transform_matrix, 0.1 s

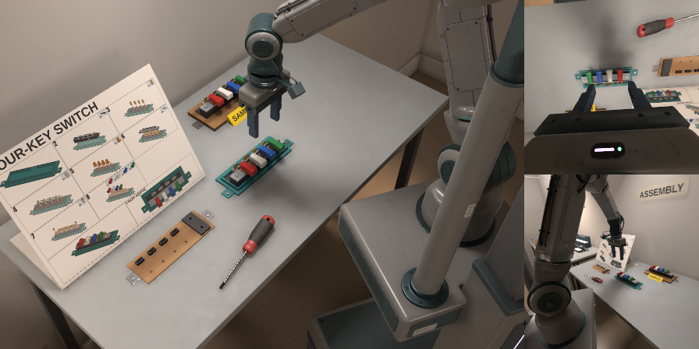R 347 330 193, 0 0 -100, -51 86 0, 60. Base. Camera -538 646 1076, 63 -22 -75, -33 -95 1
matrix: -0.862 -0.508 0.000 0.347 -0.508 0.862 -0.004 0.330 0.002 -0.004 -1.000 0.193; gripper: 0.060
base: 0.000 0.000 0.000

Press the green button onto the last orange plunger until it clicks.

done
